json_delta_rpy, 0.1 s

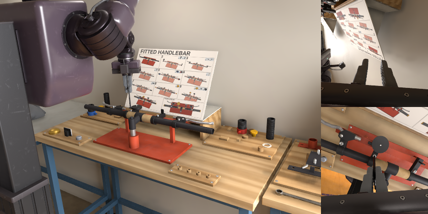R 454 19 216, 0 0 -100, 45 -89 0, 4. L 515 311 252, 61 -79 -8, 79 61 0, 25. Base. Camera -479 -784 545, 78 54 -32, 55 -83 -5

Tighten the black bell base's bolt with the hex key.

{"right": {"position": {"x": 1.4, "y": -1.3, "z": 0.0}, "rotation": {"roll": -0.1, "pitch": -0.1, "yaw": 11.9}, "grip": 0.00}}
